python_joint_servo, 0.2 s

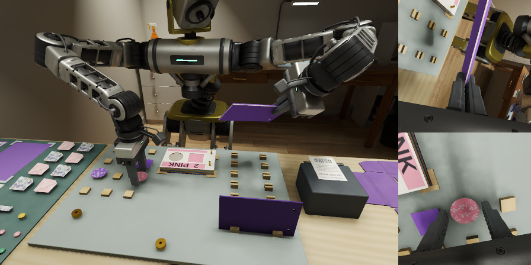R joints 105 24 -116 99 101 -68 -22, 432 -81 28, 0 1 -100, 100 4 0, 53. L joints 122 61 -119 91 -35 110 -37, 336 283 207, -58 -39 -72, -71 -19 68, 3. Torso joints 327. Base. Camera 896 184 445, -85 -16 -49, -17 98 -2
right.servo_j([1.826, 0.424, -2.028, 1.735, 1.759, -1.189, -0.386])
right.gripper.move(0.053)
left.servo_j([2.132, 1.065, -2.074, 1.595, -0.614, 1.920, -0.638])
left.gripper.move(0.003)
torso.move(0.327)
base.move(0.000, 0.000, 0.000)

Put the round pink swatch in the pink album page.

right.gripper.move(0.035)
left.gripper.move(0.000)
